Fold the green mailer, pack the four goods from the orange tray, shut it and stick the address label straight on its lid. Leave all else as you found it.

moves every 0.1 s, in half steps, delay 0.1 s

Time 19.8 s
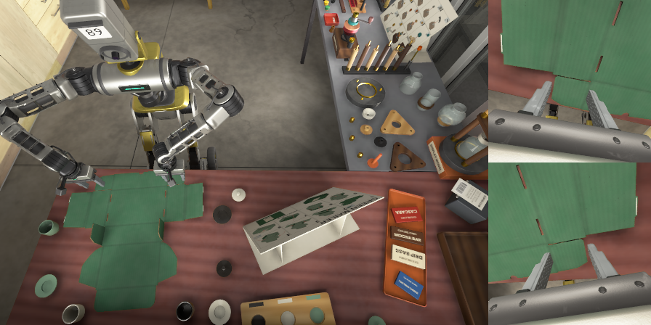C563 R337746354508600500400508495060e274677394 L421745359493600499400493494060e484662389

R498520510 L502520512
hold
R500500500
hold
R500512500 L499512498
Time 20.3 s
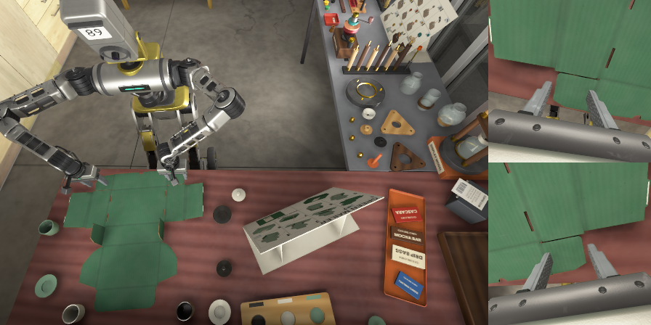C563 R336748355508600500400508495060e273678394 L422748360493600500400493494060e484663389

R503524500500498503500 L497526500
R508522501 L492522499
R514508501 L486508499
R511498501 L486498499
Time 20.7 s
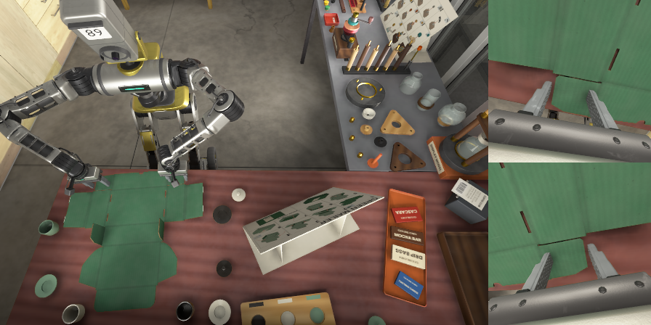C563 R337752355506600500400506494060e275679392 L421752360493600500400493494060e482665387

R506496501 L494496499500500500500
R507486499500500497500 L494486499500500503500
R508472501499500493500 L492472499499500506500
R514456501500500482500 L486456499498500517500
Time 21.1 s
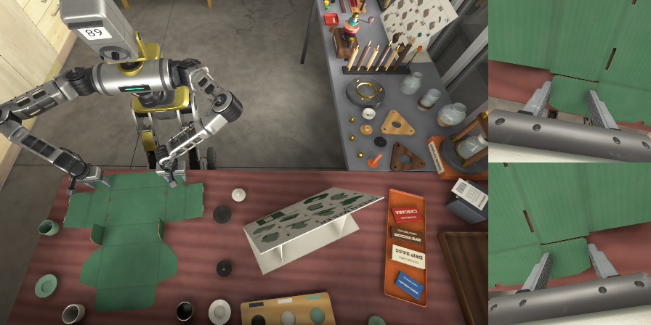C563 R338750355506600500400506494061e275678393 L420750360494600500400494494061e483664388

R521444501503498469500 L477444498497500531500e542494533
R533442502502498462500 L467442498498500538500e544502534
R538448502503500459500 L459446497497502541500e536512528
R547458503502500462500 L453456497498502538500
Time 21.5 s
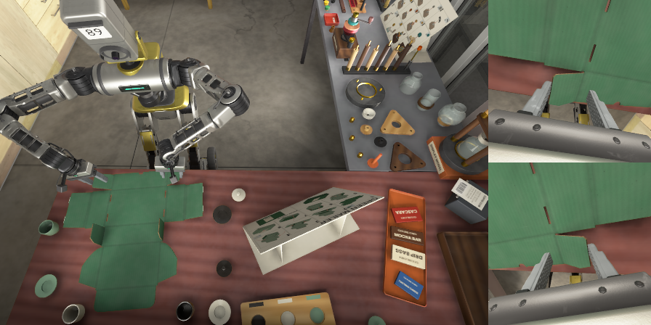C563 R342738355527596501404527494061e270678399 L416738360474596498404474494061e491663394

R552468504502500467479 L448466496498500533479
R549486503504498479500e505500491 L451486497499500521500
R542504504502500493500e515492480 L459504497
R528508503e513494484 L473508499501500502500
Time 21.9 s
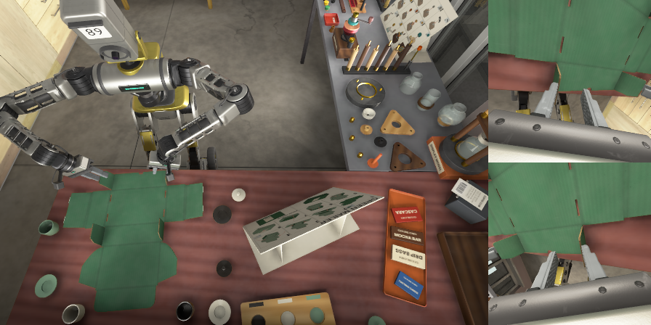C563 R351731356543590503410543494040e271677397 L406731359457590497410457494039e491665394

L490510500502500499500
L497510500
hold
hold
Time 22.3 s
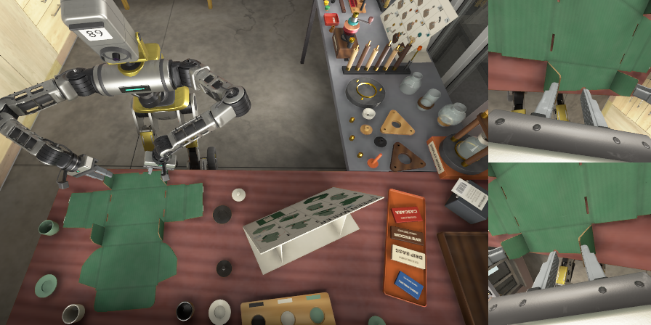C563 R354731356543590502410543495039e272677397 L404731359457590497410457494039e490665393

hold
R528524503501498507491 L470524498501500492491
R557540503500498516500 L442538496501500486500
R559558503500500518500 L439560495503500482500
R551560502498500517500 L448562496502500483500
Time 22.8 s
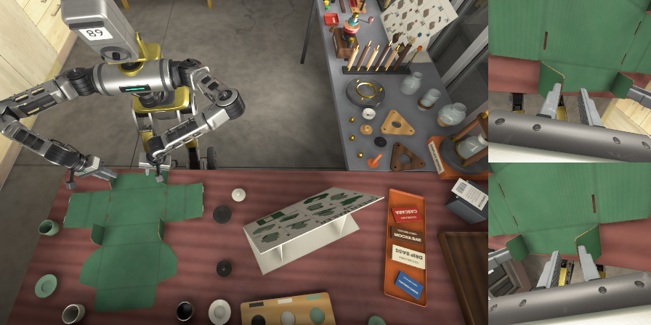C563 R361737356536593502407536494030e280676387 L396737358463593498407463494030e478665385

R531558503 L469560500498500488500e443510469
R511556501500500503500 L489556499499500496500e470516483
R500534500 L499534498
R494506499 L504506499
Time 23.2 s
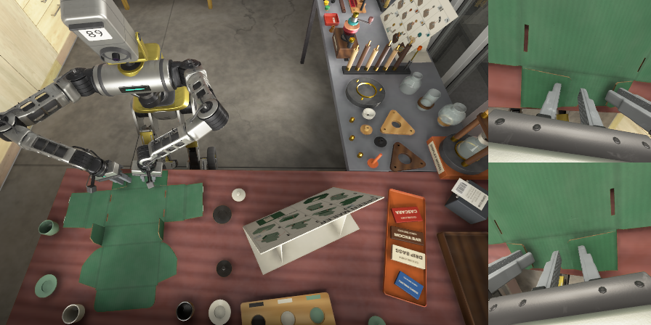C563 R367748357530595502405530494030e285679382 L390748358470595498405470494030e470667380

R480468498501500507500 L521468501502500493500
R462432498500500516515e489458515 L540432501503500485515
R446428498498500520500e485452520 L555428504500500482500
R432452499498500523525 L568452507499500477534
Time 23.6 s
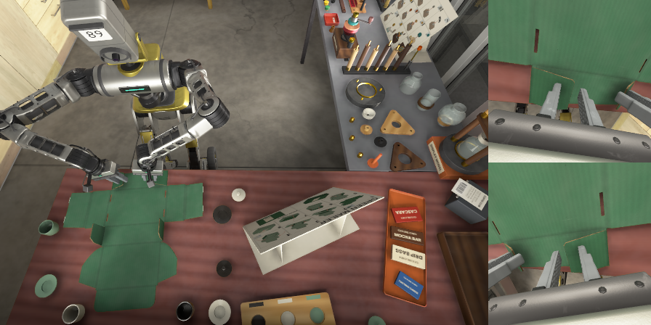C563 R362739356523597501403523494044e283672385 L396739358477597499403477494045e473660384

R431484507489500524500 L568480507502500470500
R440506518481502524500 L560498510503500469500e488472507
R464508516487502516500 L535504508502500477500e486482501
L513502503e494494499
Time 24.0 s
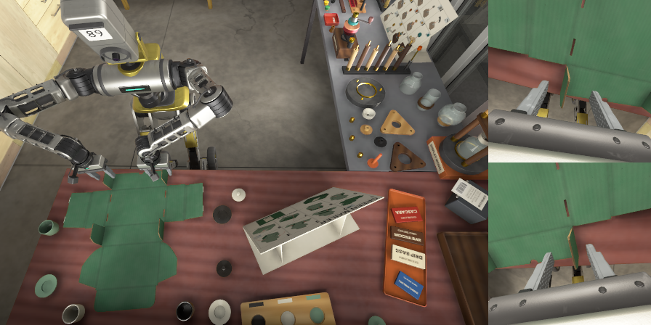C563 R348736359507599492400506493056e278670390 L409735360497600500400497494070e473655386

R499502498 Le499500498
hold
hold
hold
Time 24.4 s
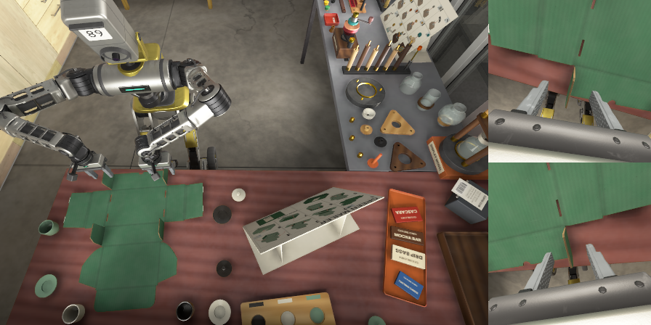C563 R347736359505600492400505494056e278670390 L410735360499600500400499494070e473655386

R501504502488500502492 L501488463487502500511
R501506502478500502485 L503478428475502497521
R501508502474500500500 L502478418469500497500e483484501
R503508500474500500492 L502488421468500495510e482486500
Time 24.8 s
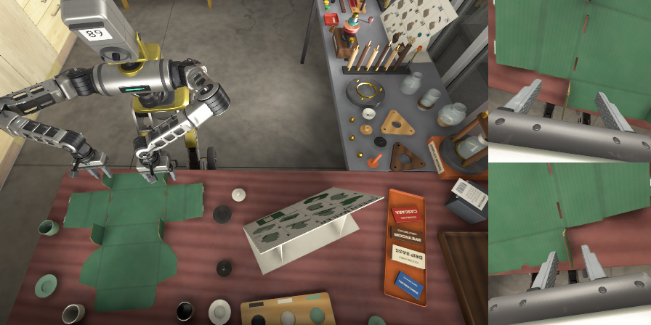C563 R347737359504598482400503493041e278670391 L410732350500599488400499494091e472654386

R503508500474502500500 L503498428468500495500e483494496
R501508502476502502493 L501508435467500498509e485498494
R501508502474500503500 L499514442467500498500
R503506500476500502475 L499516449470500498500
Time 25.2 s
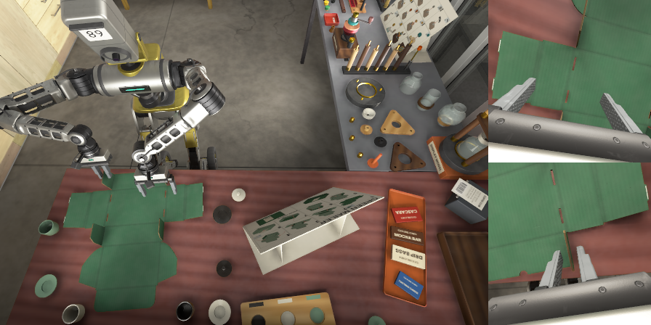C563 R348739359503592460400500493026e277672391 L411733333502592462400500494110e467652385

R504504502484500500500 L500510469482500500500
R504502499497500500500 L500504490
R506500492517500502500 L502504499
R506494485533500502500e517478489 L503508500
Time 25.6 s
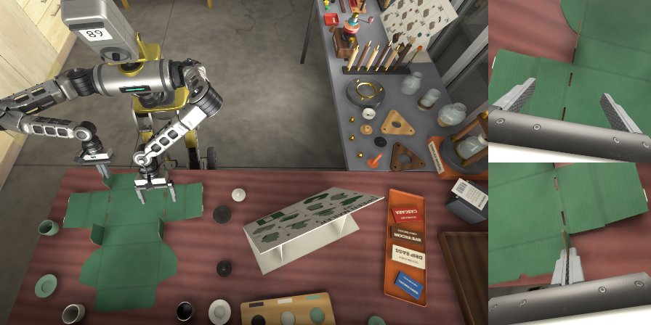C563 R349739359502591459400499494002e278672390 L411735329503589454400500494110e466653384

R506490482538500502500 L504510502
R506492482538500502500 L504508502
R508492481538500502500 L504508499
R506494482540500501500 L504508502
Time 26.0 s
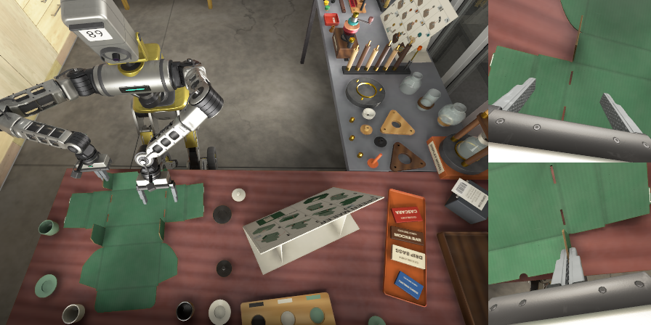C563 R350737355500599486400499494002e283668386 L412737330502589454400500494110e467654384

R505496493541500503500 L503508513
R505498506541500503500 L503508526
R505500512541500503500 L504508530
R503502513541500503500 L504508530e504490505
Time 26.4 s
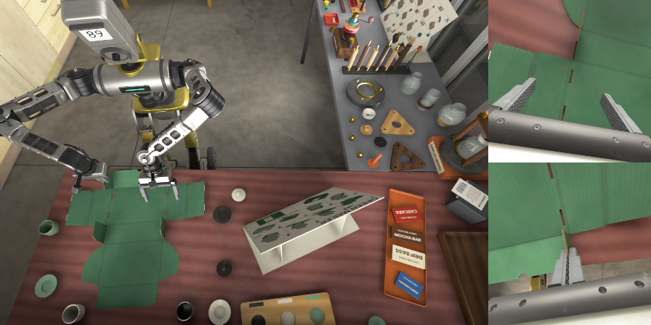C563 R351736354499599515400500494002e289669381 L412738334502589454400500494110e469654384

R502504512541500503500 L501508530
R500506513541500503500 L498508530
R499508514542500504500 L500508531
R499510514544500503500 L500508531
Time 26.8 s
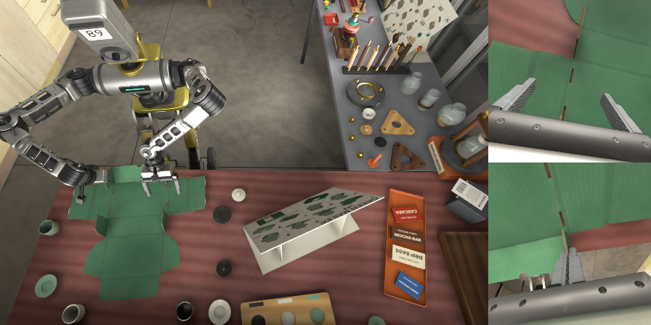C563 R352736356498592539400500494002e294672377 L412740340503589454400500494110e469653385

R499512514541500503500 L497508531
R497514515541500503500 L497508531
R497516515541498503500e539532481 L498508530
R497518515541498503500e540534483 L497508528
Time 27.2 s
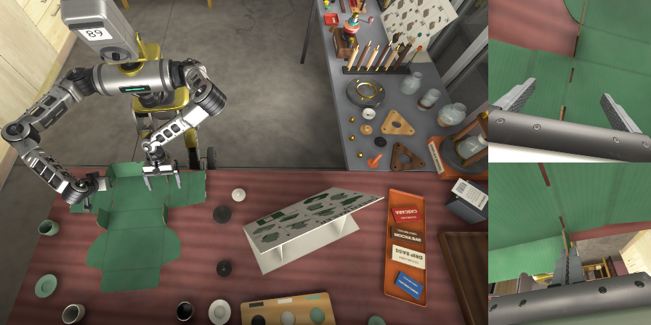C563 R352738359496574567400501494002e304679371 L412742348503589454400500494110e469653385

R498518507539500504500e549544481 L498508520
R497520500537500504500e554532484 L499508511
R499514498523500502500e540516488
Re515502496 L500502500e496496501
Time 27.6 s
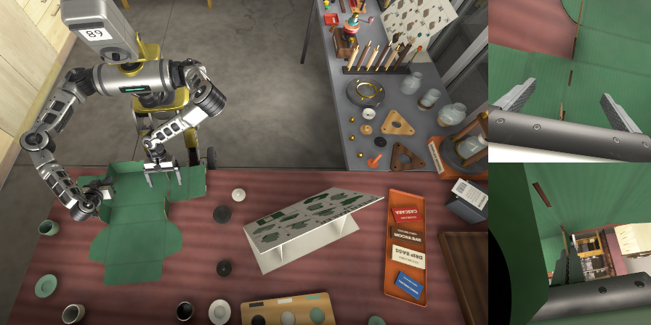C563 R352740359495555584400501494002e314685368 L412743351503589454400500494110e469653385

hold
hold
L504524502500498500500
L505544503500496500500e504540483
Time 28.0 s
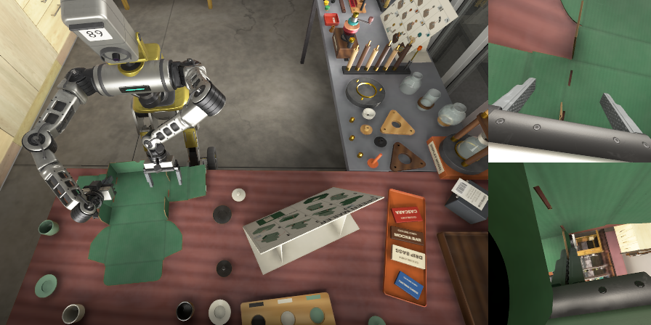C563 R352740359495555584400501494002e315685368 L412745351503589454400500494110e468654384

L504544502e509552482
R498506501501500502538 L503532500e510536490
L503526500
hold
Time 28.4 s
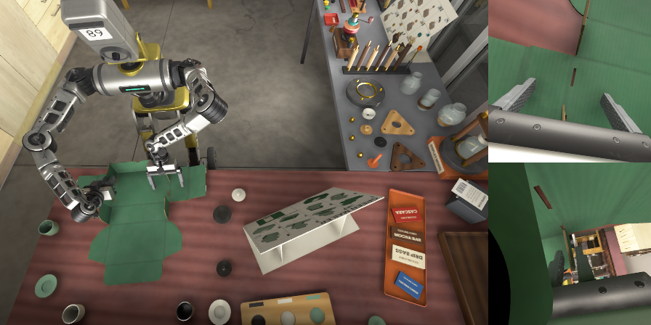C563 R352740359495555584400500494040e315685368 L412750350503589455400500493110e470660382

hold
R497502497498498501500
R501492479486498501500 L502522506
R504480455473496499504 L502526506
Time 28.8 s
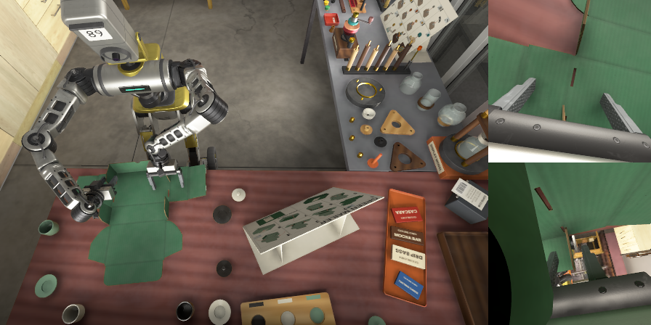C563 R352740357495559581400500493040e314683368 L412751351503590457400500493110e470661382

R504482442465498498500
R502492439462500498500 L503524503494500499500
R501498435462500498500
R501502429463498496495
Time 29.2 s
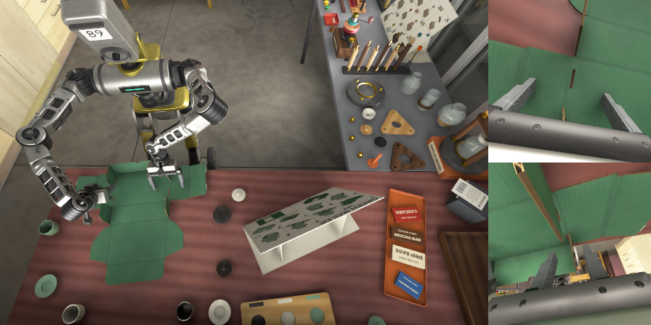C563 R352737346495577564400500492044e315678368 L412751351503590456400500493110e470661382

R505508418465500498500
R508514408465500498481
R510522401466500497500
R509524404469500497500
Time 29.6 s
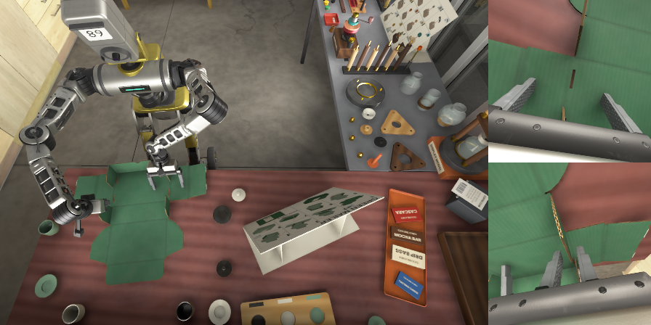C563 R354740325497592539400500492025e322678366 L412751351503590457400500493110e470661382

R506516438482500500500
R502508477493500501500
hold
hold
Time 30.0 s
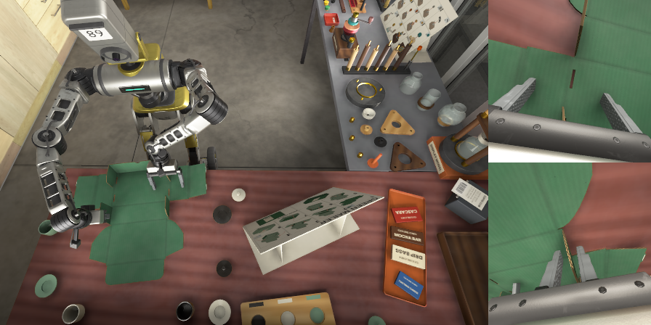C563 R354742317498595531400500492025e327680366 L412751351503590457400500493110e470661382

hold
hold
hold
R500502497
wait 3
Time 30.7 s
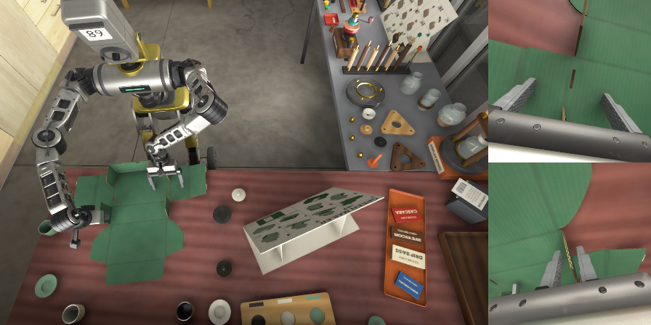C563 R354742317498595530400500492025e327680366 L412751351503590457400500492110e470661382

R503502500500498500489
R504502499502496499475
hold
R497500497498500501500 L504524505
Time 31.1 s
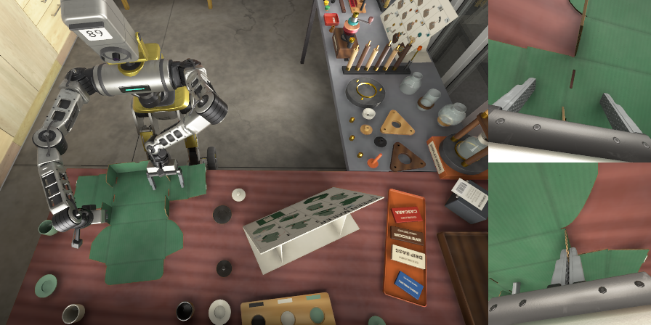C563 R355742317498595531400501491002e328680366 L412751350503590456400500493110e470661382

R498496501487500500500e460470505
R501490507474500500500
R500488510467500498500
R499488511465500498500
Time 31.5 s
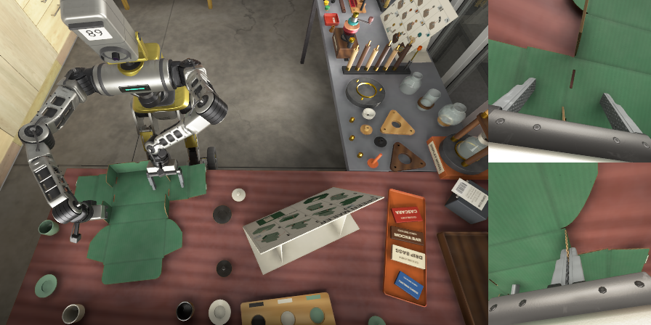C563 R355740319498599515400500491002e316672368 L412751351503590456400500493110e470661382

R499488514463500496500
R499488514463498496500
R498490517463498496500
R498492517463500496500e453468531
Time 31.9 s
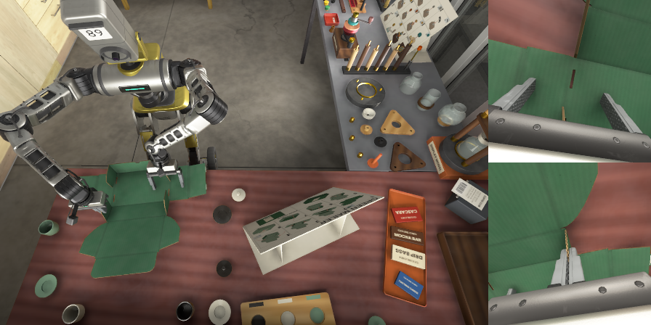C563 R355738322500600492400500491002e305666373 L412751351503590456400500493110e470661382

R498494517463500496500
R498494517463498496500
R497496518463498496500
R497498518465500498500
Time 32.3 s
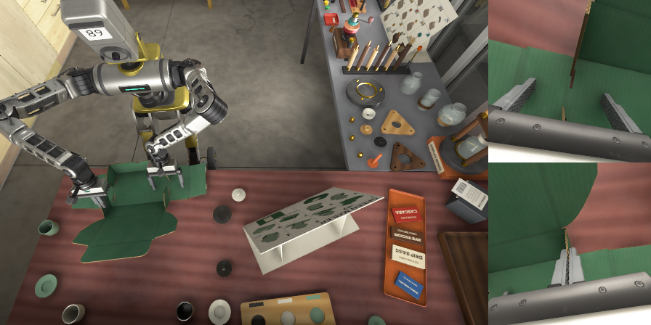C563 R355736327504592461400500491002e293660381 L412751351503590456400500492110e470661382

R498500520465500498500
R498502520465498498500
R498504520465498498500e475532507
R498504517466500497500e477544503
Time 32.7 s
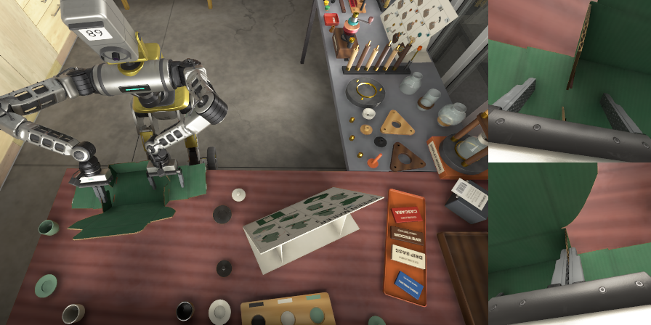C563 R354735331506579440400500491002e289661383 L412751351503590456400500492110e470661382

R500504513475500497500
hold
hold
R500502500500498500508
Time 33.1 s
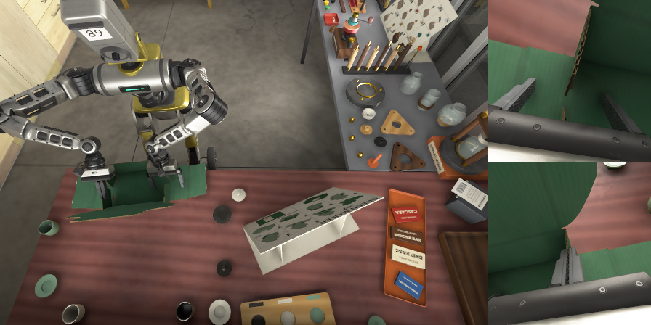C563 R354736334506570429400500491002e286667384 L412751351503590456400500493110e470661382

R500508513
R500516526
R499526534
R498534535506498501508
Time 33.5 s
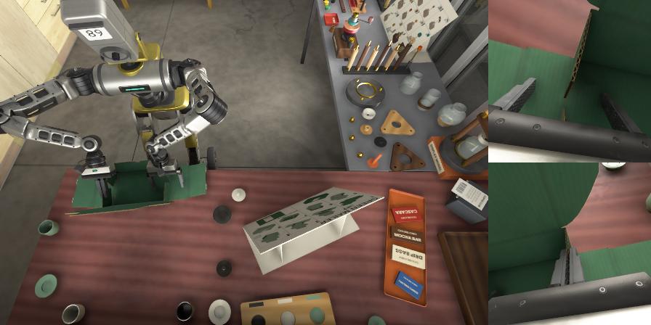C563 R354737337506567426400500492003e285669384 L412751351503590456400500493110e470661382

R499540534
R499538527
R501530517
hold
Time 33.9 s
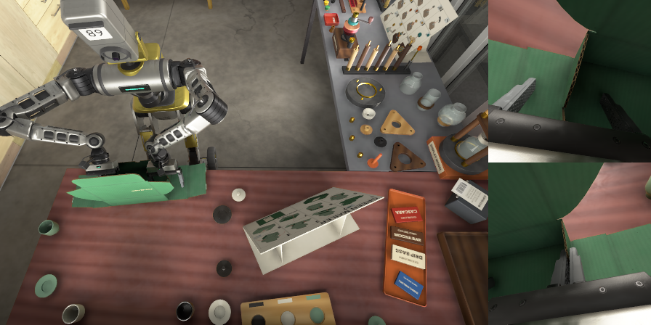C563 R353742343507568427400500491003e285672383 L412751351503590456400500493110e470661382

hold
R502510499
R502510499503498500490 L503522503
L503514503
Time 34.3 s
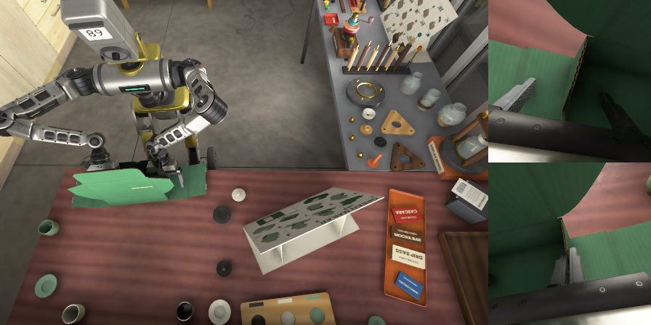C563 R353742343507568427400500491003e285673383 L412751351503590456400500493110e470661382

L503508503494500499463
L503506503
R500510500503500500500
L503508500
